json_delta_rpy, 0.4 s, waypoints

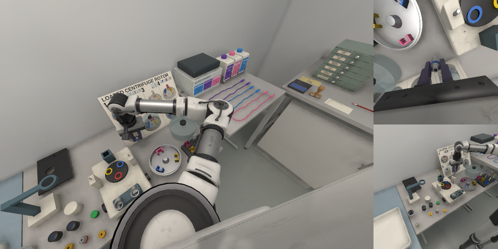R 664 105 901, 1 0 -100, -10 99 0, 22. Base. Head -17 50. Camera 243 -23 1447, 61 -19 -77, -30 -95 0

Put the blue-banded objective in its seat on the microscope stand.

{"arm": {"position": {"x": -34.7, "y": 43.1, "z": 47.0}, "rotation": {"roll": 0.1, "pitch": 0.2, "yaw": 16.5}, "grip": 0.00}, "head": {"pan": 0.1, "tilt": 0.0}}
